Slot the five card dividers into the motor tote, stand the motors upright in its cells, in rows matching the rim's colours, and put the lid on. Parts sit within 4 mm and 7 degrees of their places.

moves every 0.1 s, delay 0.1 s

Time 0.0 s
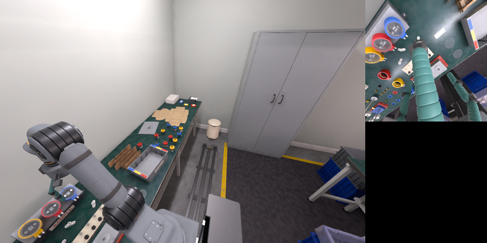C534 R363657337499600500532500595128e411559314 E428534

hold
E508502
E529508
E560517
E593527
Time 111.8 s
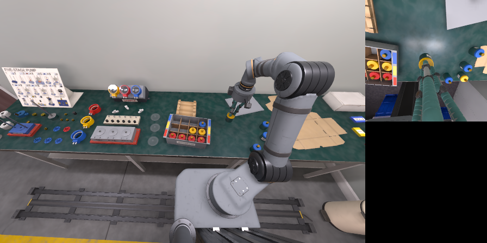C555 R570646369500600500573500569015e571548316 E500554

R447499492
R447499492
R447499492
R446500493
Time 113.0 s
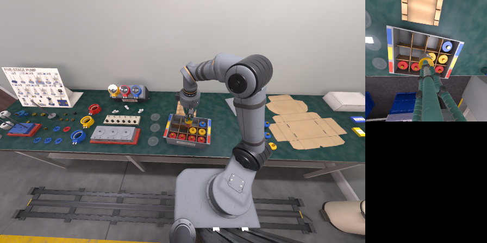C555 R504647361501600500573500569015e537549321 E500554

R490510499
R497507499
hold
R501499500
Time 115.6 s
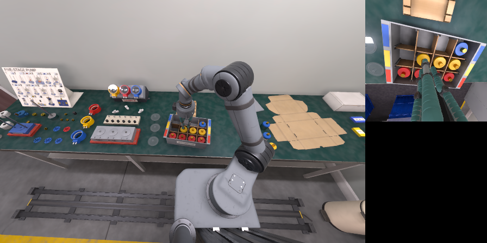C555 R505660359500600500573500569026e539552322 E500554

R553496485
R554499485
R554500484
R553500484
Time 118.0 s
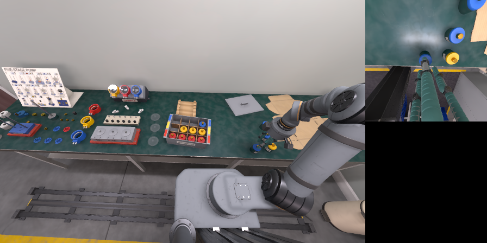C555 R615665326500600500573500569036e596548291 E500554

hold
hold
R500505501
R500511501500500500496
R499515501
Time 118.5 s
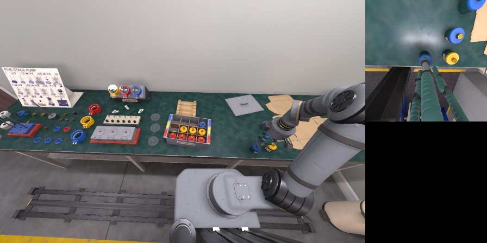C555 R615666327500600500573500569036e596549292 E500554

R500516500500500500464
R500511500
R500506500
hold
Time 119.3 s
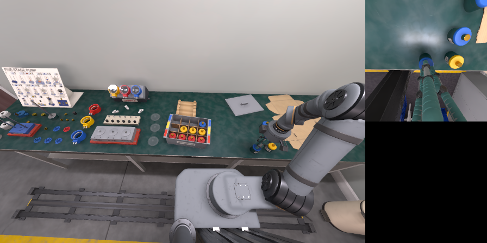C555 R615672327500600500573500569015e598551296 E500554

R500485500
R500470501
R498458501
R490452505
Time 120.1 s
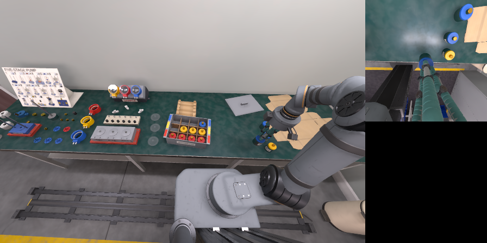C555 R605647332500600500573500569015e585542286 E500554

R450498524
R450499523
R450499523500500500500
R451499523
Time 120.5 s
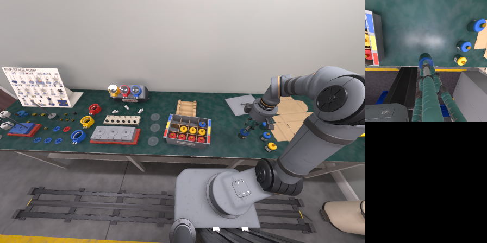C555 R583646342500600500573500569015e577542294 E500554

R451500523
R451500523e483506522
R450500523
R451499522
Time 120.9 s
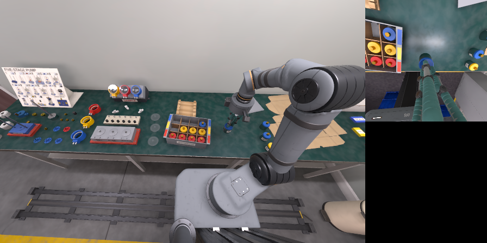C555 R562646352501600499573500569015e569544304 E500554

R451499524
R451500524
R451500523
R452500522
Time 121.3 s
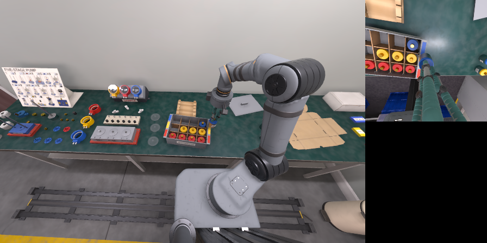C555 R541646362500600499573500569015e558547316 E500554

R454500522
R461502519
R468505515
R480509509
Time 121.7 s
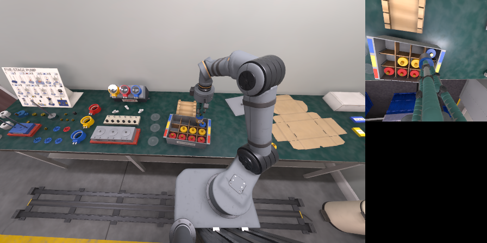C555 R522647371500600499573500569015e546551325 E500554

R491511504
R497507502
hold
hold
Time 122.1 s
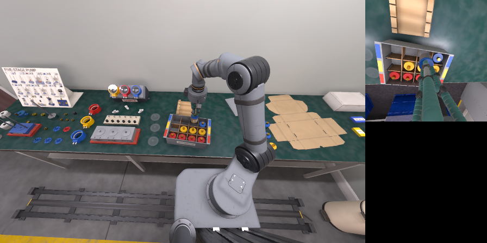C555 R518651373500600500573500569015e544552327 E500554

hold
hold
R500504499
R500510499
R500519499
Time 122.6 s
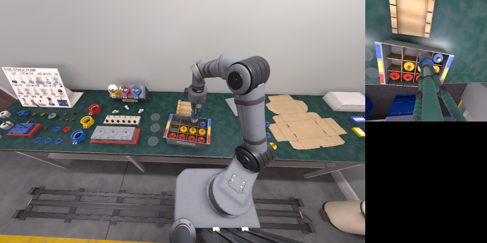C555 R518652373500600500573500569015e544553328 E500554

R500527500
R501531500
R501530499
R500523499
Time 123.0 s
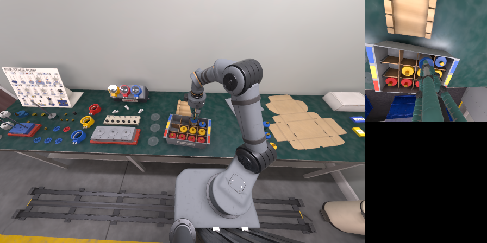C555 R518664373500600500573500569015e542558332 E500554

R500516500
R500510500e500508502
R500508500500500500510
hold
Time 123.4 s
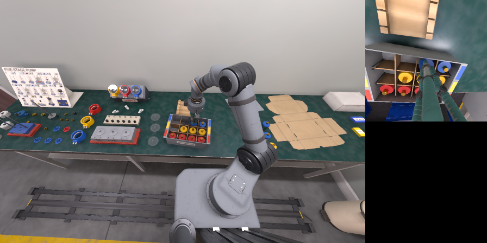C555 R518671373500600500573500569015e541561333 E500554

hold
hold
hold
R501500499
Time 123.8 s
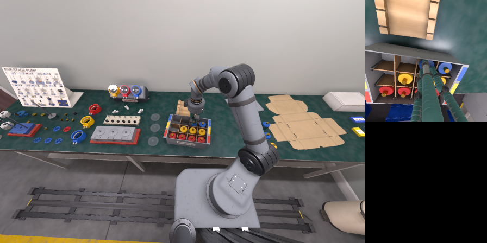C555 R518672373500600500573500569025e541562334 E500554

hold
R500500500
hold
R500499500
R500493500
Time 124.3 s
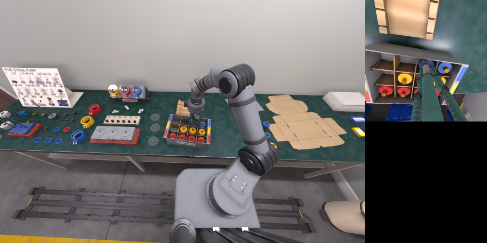C555 R518671373500600500573500569025e541562334 E500554

R501486500
R507477499
R516471497500500500511
R531476494
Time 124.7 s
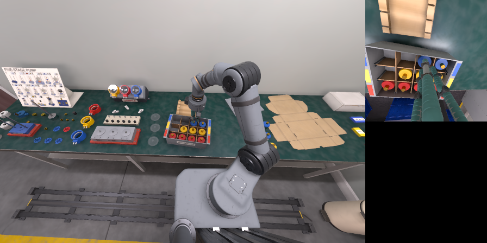C555 R521662372500600500573500569025e545556329 E500554

R543487491
R550496490
R552499490
R552500489
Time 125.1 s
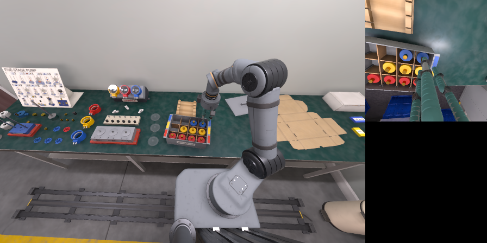C555 R542659368500600500573500569036e558552323 E500554

R551500489
R552500489
R552500490
R552500490
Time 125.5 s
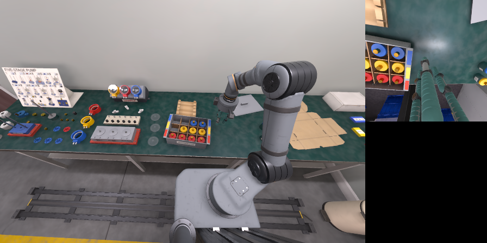C555 R564659364500600500573500569036e570550317 E500554

R552500490
R552500490
R552500489e526504489
R552500489
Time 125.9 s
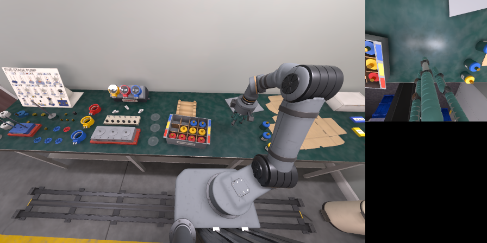C555 R587659359500600500573500569036e581550312 E500554

R552500489
R552500491500500500500
R552500491
R552500490
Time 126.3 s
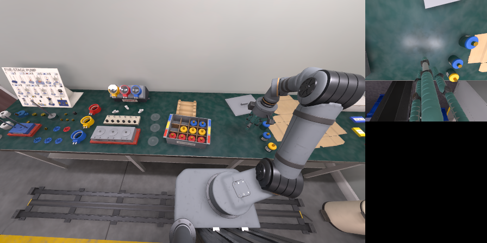C555 R609659354499600500572501569036e593552309 E500554

R551500489
R549501490
R545503491
R538507493
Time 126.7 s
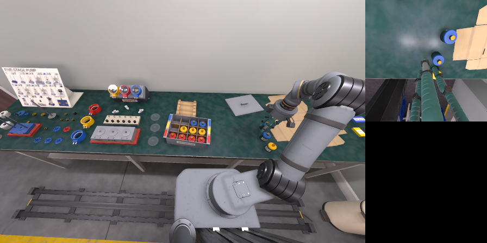C555 R630659349499600500572501569036e603556307 E500554

R530510495
R518512497
R508513498
R502508500
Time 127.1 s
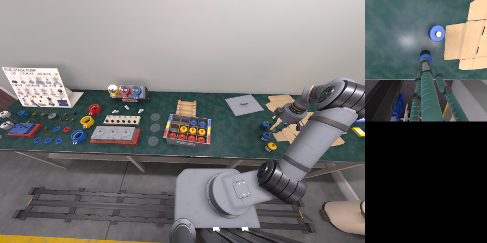C555 R639664348500600500573501569036e609560308 E500554

R500502500
hold
R500500500
hold
hold
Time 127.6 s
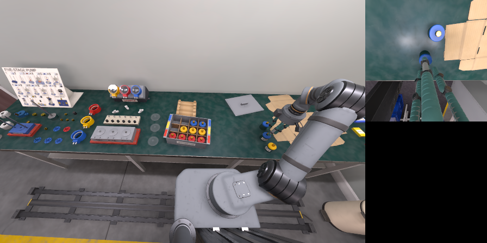C555 R639665348500600500573500569036e609560309 E500554

R500505501
R500511501500500500496
R500516501
R500516500500500500464
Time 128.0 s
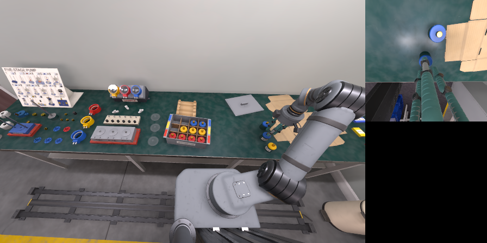C555 R640669348500600500573500569032e610562310 E500554

R500512500
R500506500
R500502500
hold
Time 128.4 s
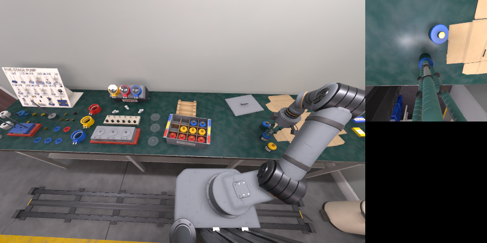C555 R640672348500600500573500569015e611564311 E500554

hold
R500494500
R500485500
R500470501
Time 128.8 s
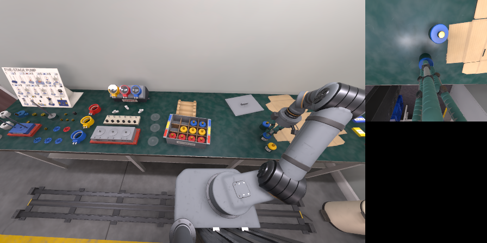C555 R639670348500600500573500569015e610562310 E500554

R498458501e490485486
R491452502
R481455503
R467467507
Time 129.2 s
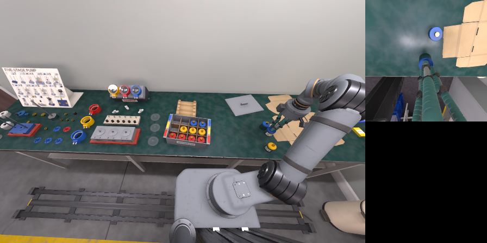C555 R635651349500600500573500569015e604555305 E500554

R455481510
R449491510
R447497510
R446500510
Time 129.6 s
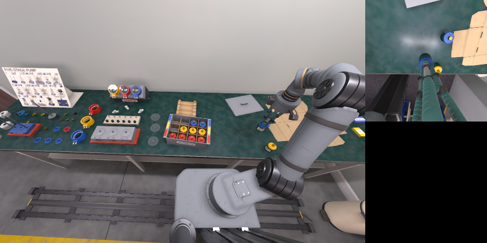C555 R615646353501600500573500569015e592549304 E500554

R447500510
R447499511
R447499510
R447499510
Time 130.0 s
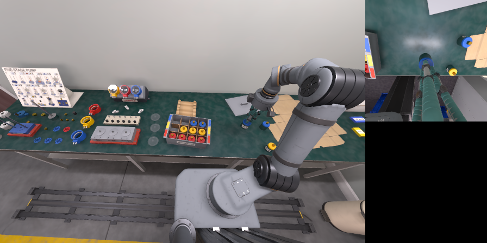C555 R592646358500600500573500569015e582546306 E500554

R448499511
R448499510500500500500
R447499510
R447499510e478503511
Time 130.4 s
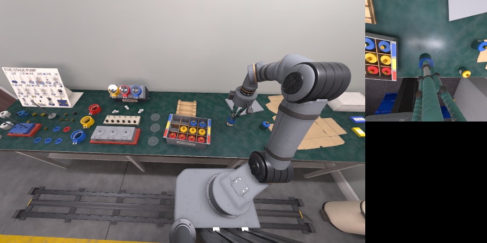C555 R569646363501600500573500569015e572546311 E500554

R447500510e478505512
R448500510
R448499511
R447499511
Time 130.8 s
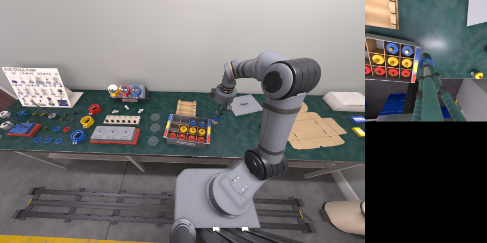C555 R546646367500600500573500569015e561547317 E500554

R447500510
R448500510
R448499510
R449499511
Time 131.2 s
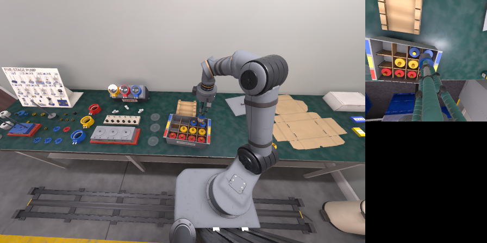C555 R523646372500600499573500569015e548550324 E500554

R452501510
R458503508
R467505506
R480509504
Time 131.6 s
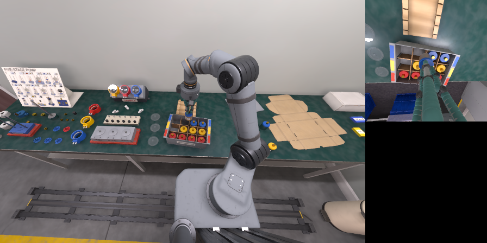C555 R507647375500600499573500569015e538553329 E500554

R490510502
R497506501
hold
hold
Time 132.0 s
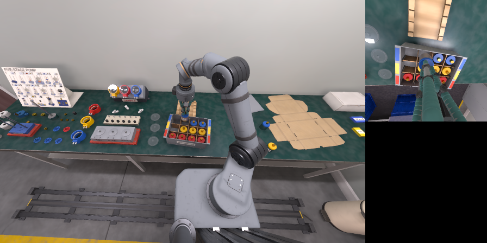C555 R502650376500600500573500569015e534555332 E500554

R500499500
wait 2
R500504499
R500510498
R501520498
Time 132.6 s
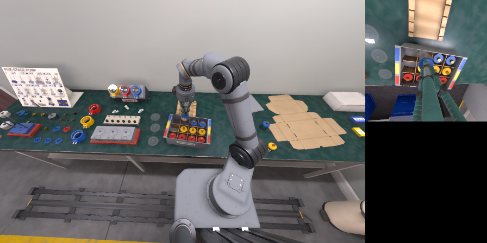C555 R502651376500600500573500569015e534555332 E500554

R501527499e498513506
R500531500
R500530499
R500524499
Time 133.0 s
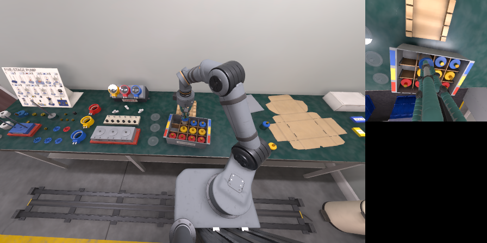C555 R502664376500600500573500569015e532562335 E500554

R500516500
R501510500
R500508500500500500510
R500504499
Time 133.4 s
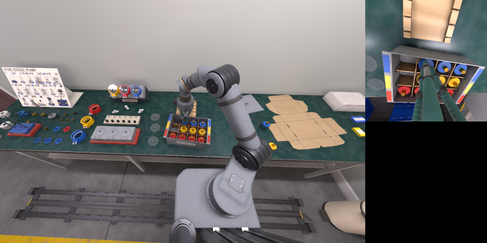C555 R503671376500600500573500569015e531564337 E500554

hold
hold
hold
hold
R500494500
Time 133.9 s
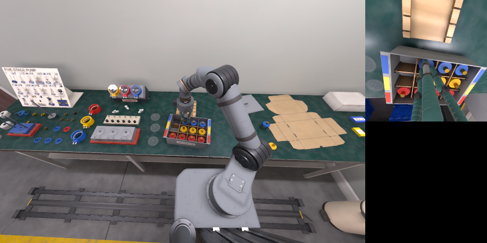C555 R502671376500600500573500569025e531564337 E500554

R501486500
R506476498
R515471495500500500511
R529477490
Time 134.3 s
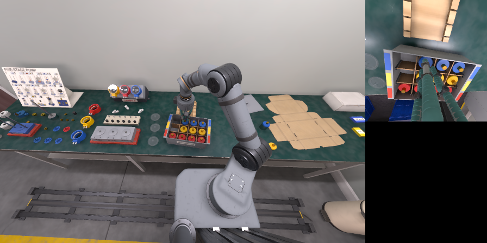C555 R504664375500600500573500569025e535559333 E500554

R541487486
R548495484
R550498483
R550500483
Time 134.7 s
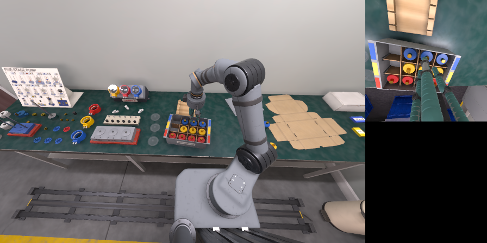C555 R522659369500600500573500569036e548553325 E500554

R550500483
R550500483
R550500483
R550499483
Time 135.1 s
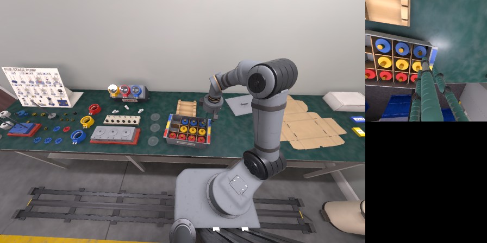C555 R544659361499600500573500569036e561549317 E500554

R550500483
R550500483
R550500483e526499481
R550500484
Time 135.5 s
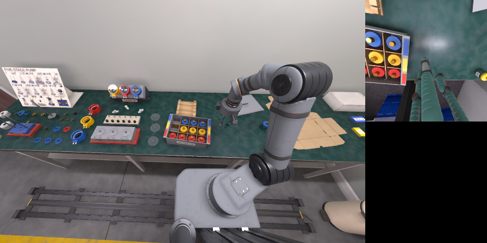C555 R565659354500600500573500569036e573547309 E500554

R550500483
R549500484
R549500484
R550500483
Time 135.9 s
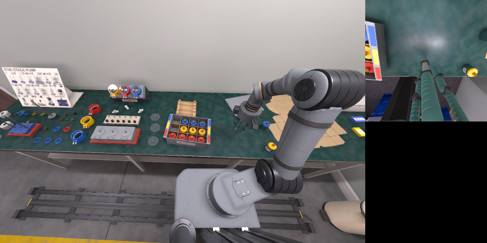C555 R587659346500600500573500569036e583547302 E500554

R550500483500500500500
R549500484
R550500483
R550500483
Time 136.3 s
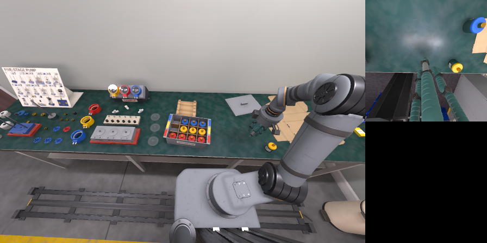C555 R609659339499600500573501569036e593548297 E500554

R549500484
R546501485
R542502487
R536506488
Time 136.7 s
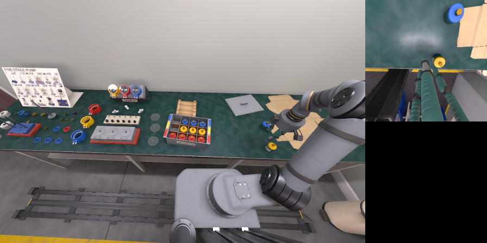C555 R629659332499600500573501569036e603551294 E500554

R528510490
R517513494
R507513498
R502508500
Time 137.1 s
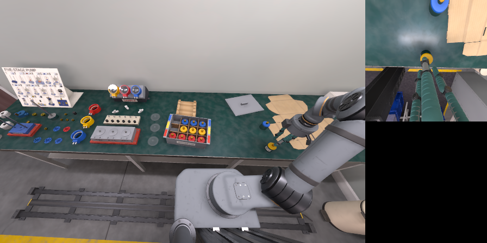C555 R640664328499600500573501569036e609554295 E500554

hold
hold
hold
hold
R500506501
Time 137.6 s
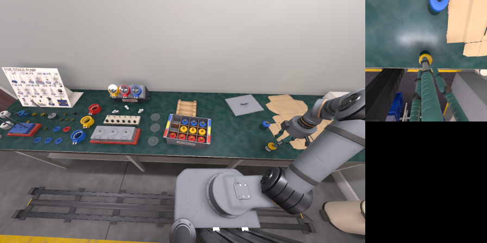C555 R640665328500600500573500569036e609554295 E500554

R500511500500500500496e505508501
R500515500
R501516500501500500464
R500512500
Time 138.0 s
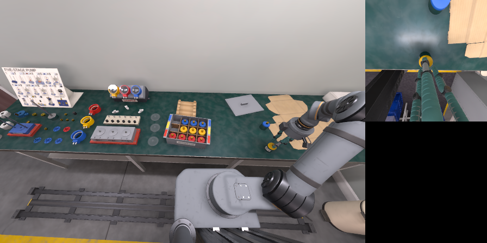C555 R640670328500600500573500569030e611558296 E500554

R500506501500500500500
hold
hold
R500493499
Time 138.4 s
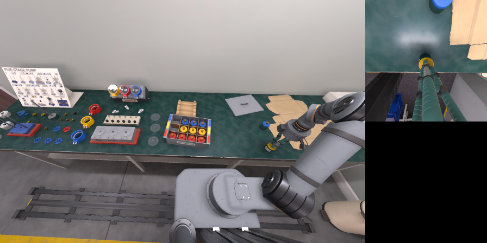C555 R640672329500600500573500569015e612559297 E500554

R500484499
R500468501
R497456502
R488451503
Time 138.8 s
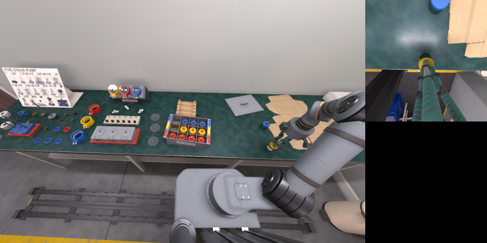C555 R640663328500600500573500569015e607553292 E500554

R477455505
R463468508
R452483511
R446493512
